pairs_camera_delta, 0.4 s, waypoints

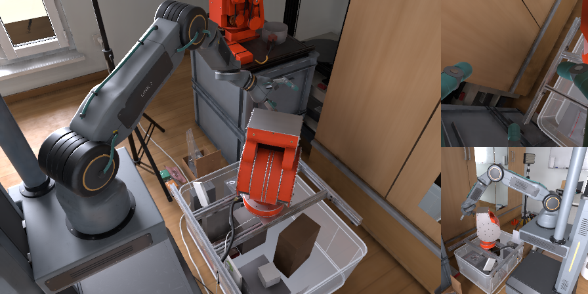R 230 -159 1187, 82 37 44, -53 78 34, 111, tips 0 -63 146, 55 32 147, -55 31 147. Camera 1386, 0 -72 -69

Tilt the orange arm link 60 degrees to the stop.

position x=-2 y=+3 z=-5 grip=+1 index index_x=+0 index_y=+1 index_z=+0 middle middle_x=-1 middle_y=+0 middle_z=+0
